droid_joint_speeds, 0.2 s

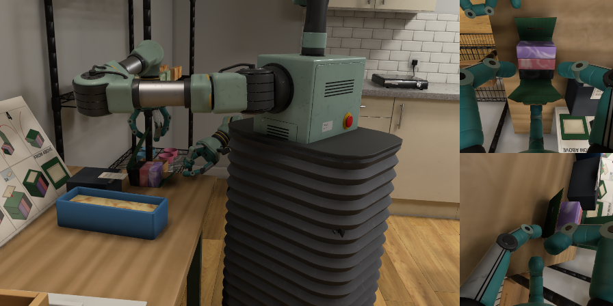R joints 37 18 -63 118 71 -65 51, 355 153 808, 5 86 -51, 70 33 63, 9, tips 0 0 146, 16 9 108, -17 9 109. L joints 84 53 -71 122 144 -130 95, 403 245 931, -3 -3 -100, -93 37 2, 58, tips 0 37 139, 32 -18 139, -32 -19 139. Torso joints 290. Base. Camera -595 983 1258, 65 -70 -29, -73 -69 4

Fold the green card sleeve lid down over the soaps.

[-0.02, 0.00, 0.00, -0.02, -0.01, 0.03, -0.04, 0.93, 0.000, 0.000, 0.000, 0.000, 0.000, 0.000, 0.000, 0.000, 0.000, -0.33, -0.07, 0.11, 0.28, -0.13, 0.15, 0.23, 0.59, 0.000, 0.000, 0.000, 0.000, 0.000, 0.000, 0.000, 0.000, 0.000, 0.012, 0.000, 0.000, 0.00]
